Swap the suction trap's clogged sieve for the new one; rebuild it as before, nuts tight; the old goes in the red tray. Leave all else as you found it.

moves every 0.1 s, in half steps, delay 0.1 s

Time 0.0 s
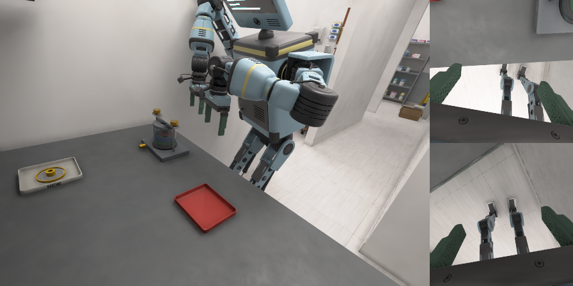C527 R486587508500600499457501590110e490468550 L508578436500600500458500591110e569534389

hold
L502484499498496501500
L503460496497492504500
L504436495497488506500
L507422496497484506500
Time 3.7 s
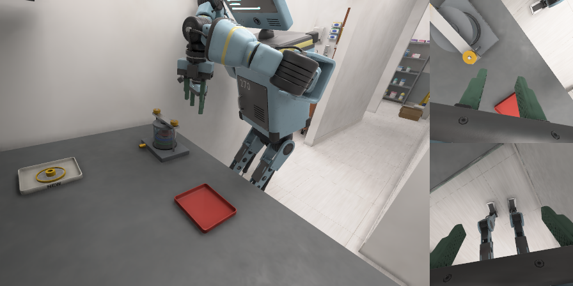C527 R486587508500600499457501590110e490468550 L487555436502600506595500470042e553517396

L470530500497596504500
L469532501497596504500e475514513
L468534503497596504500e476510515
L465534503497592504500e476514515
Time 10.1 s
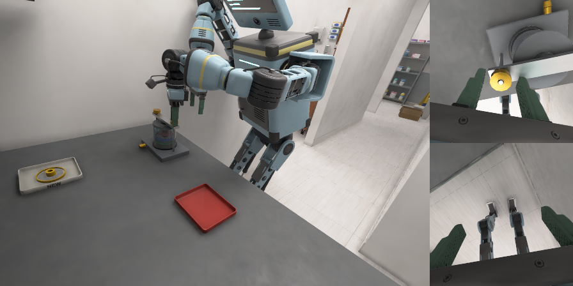C527 R486587508500600499457501590110e490468550 L470578437500600500485500599046e540530404

L500500500499616498500
L500498500502618499500
L500500500502616499500e502496499
L500502500499616498500
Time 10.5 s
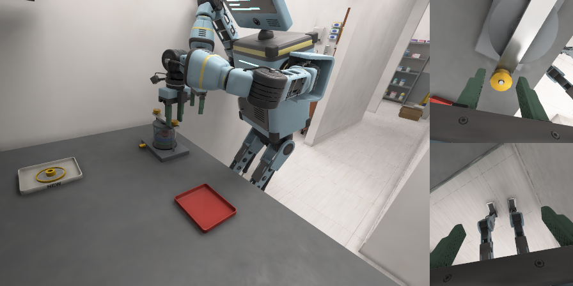C527 R486587508500600499457501590110e490468551 L470578437500600500568500574046e540530404

L500500500500616500500
L500502500500616500500e502498499
L500500500500598500500
L500500500500572500460
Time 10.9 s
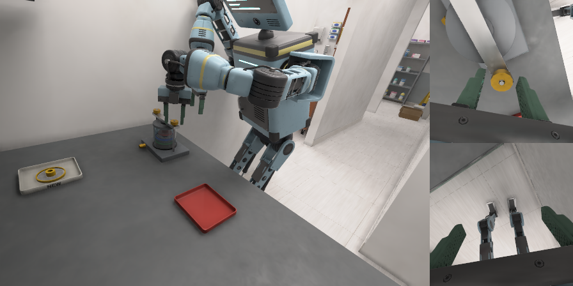C527 R486587508500600499457501590110e490468551 L470578437500600500600500496046e540530404

L500502500500544500460
L500500500500516500464
hold
hold
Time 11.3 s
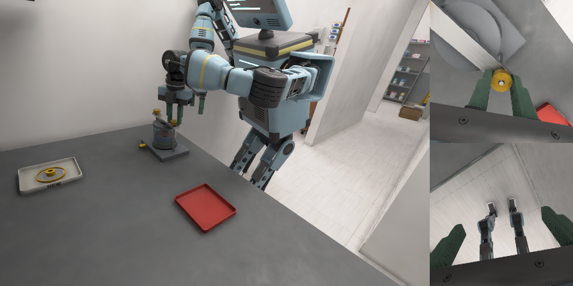C527 R486587508500600499457501590110e490468550 L471578437500600500595500469027e540530404

L499498498500470500500
L499498498500426500500e500496500
L499498498500400500500
L499498498498392501500
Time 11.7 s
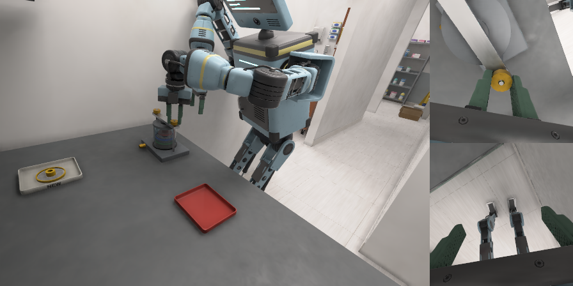C527 R486587508500600499457501590110e490468551 L470578437500600500599500516027e540530404

L500498500498390501500e500498500
L500498500498388501500
L500496500498390501500
L500496500498390501500e500498500
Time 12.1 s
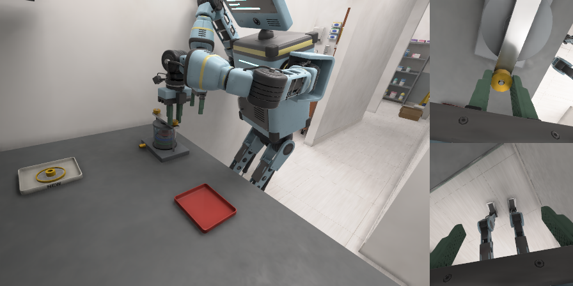C527 R486587508500600499457501590110e490468550 L470578437500600500563500578027e540530404

L500496500498390501500
L500496500498390501500
L500496500498390501500e500496500
L500496500498392501500
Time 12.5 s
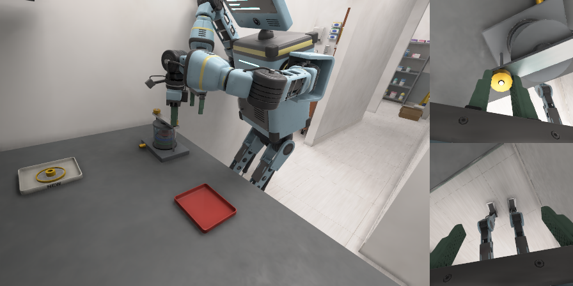C527 R486587508500600499457501590110e490468551 L470578437501600501483500599027e540531404

L500494500498392501500
L500494500498390501500
L500494500498390501500e498494501
L500494500498390501500
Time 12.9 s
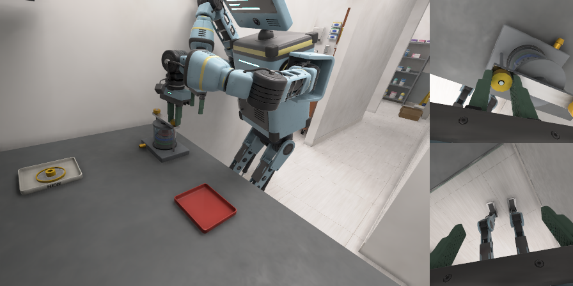C527 R486587508500600499457501590110e490468551 L470578437500600501416500554027e540531404

L500494500498390501500
L498494501498390501500
L498494501498388501500e496494502
L498492501498390501500
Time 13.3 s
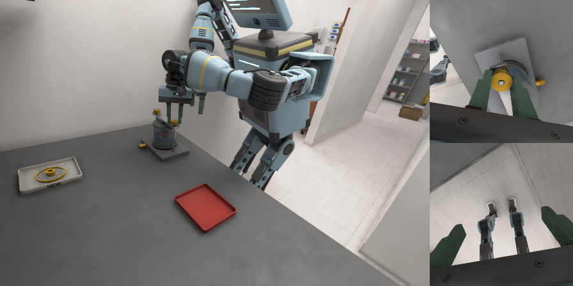C527 R486587508500600499457501590110e490468551 L471578437500600501407500464027e540531404

L498492501498418501500
L498492501498464501500
hold
hold
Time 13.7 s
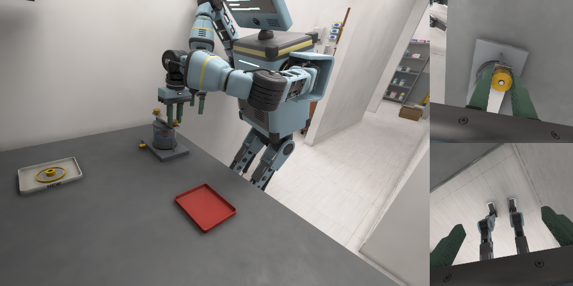C527 R486587508500600499457501590110e490468551 L471578437500600500426500432027e540531404

L498492501498502501510
L498492501498502501508
hold
L502504499499500498500
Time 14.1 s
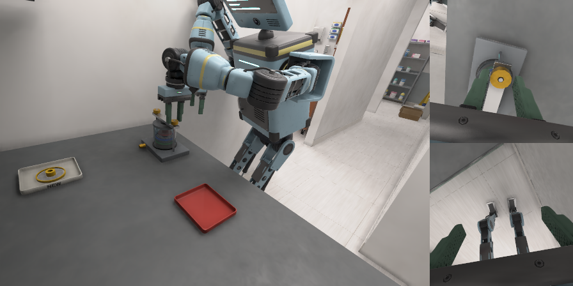C527 R486587508500600499457501590110e490468551 L470577437499600500426499433035e540531404

L502504499499512498511
L502502499499554498500
L500500500500596500500e502494499
L500500500502614499500
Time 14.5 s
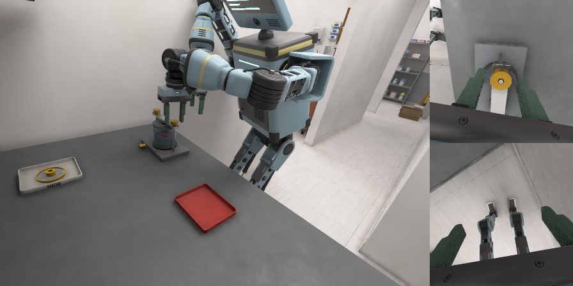C527 R486587508500600499457501590110e490468551 L470577437500600499410500456046e540531404

L500500500499616498500
L500504500499616498500
L500500500500616500500e502494499
L500500500500618500500
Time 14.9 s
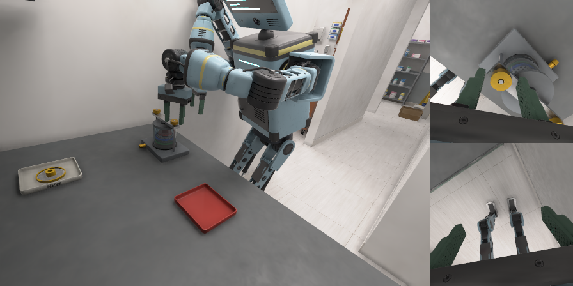C527 R486587508500600499457501590110e490468550 L470578437500600500409500541046e540531404

L500500500500616500500
L500502500501616497500
L500500500499616498500e500494500
L500500500500616500500
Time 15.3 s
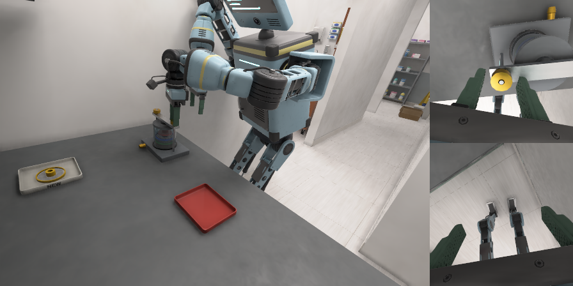C527 R486587508500600499457501590110e490468550 L470578437500600500485500599046e540530404

L500500500500616500500
L500500500499618498500
L500500500499616498500e500494500
L500500500500614500500
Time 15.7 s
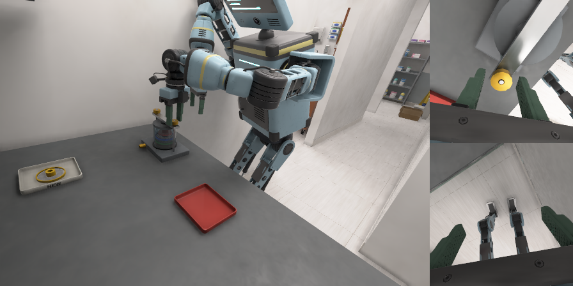C527 R486587508500600499457501590110e490468550 L470578437500600500559500581046e540530404

L500500500500616500500
L500502500499618498500e500496500
L500502500499608498500
L500500500500584500500
